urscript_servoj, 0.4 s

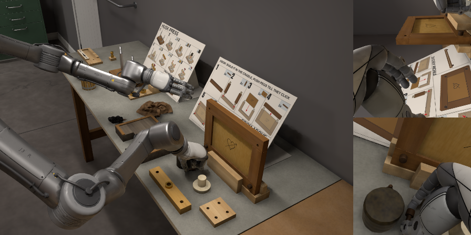R joints 31 40 -43 88 23 -58 66, 714 -277 19, 4 19 -98, 97 -24 -1, 10, tips 16 32 134, 17 68 135, 7 48 71, -11 45 63. L joints 54 24 -64 64 11 7 -6, 831 -45 174, 83 -30 -46, 12 92 -37, 54, tips 13 -16 134, 25 -85 135, 6 -86 135, -11 -87 131. Torso joints 830. Base. Camera 212 -1024 791, 43 73 -53, 86 -51 0
servoj([0.5325, 0.6928, -0.7492, 1.5431, 0.3976, -1.0090, 1.1435]) # right
rq_move(231) # right
set_thumb([0.016, 0.032, 0.134]) # right
set_index([0.017, 0.068, 0.135]) # right
set_middle([0.007, 0.048, 0.071]) # right
set_ring([-0.011, 0.045, 0.063]) # right
servoj([0.9341, 0.4191, -1.1228, 1.1193, 0.1856, 0.1270, -0.1004]) # left
rq_move(123) # left
set_thumb([0.013, -0.016, 0.134]) # left
set_index([0.025, -0.085, 0.135]) # left
set_middle([0.006, -0.086, 0.135]) # left
set_ring([-0.011, -0.087, 0.131]) # left
set_torso([0.830])
set_base([0.000, 0.000, 0.0000])

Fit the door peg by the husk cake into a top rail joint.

servoj([0.4990, 0.6118, -0.6998, 1.5532, 0.2168, -1.1972, 1.3760]) # right
rq_move(255) # right
set_thumb([0.016, 0.039, 0.133]) # right
set_index([0.017, 0.062, 0.134]) # right
set_ring([-0.010, 0.045, 0.063]) # right
set_base([0.000, 0.000, 0.0001])
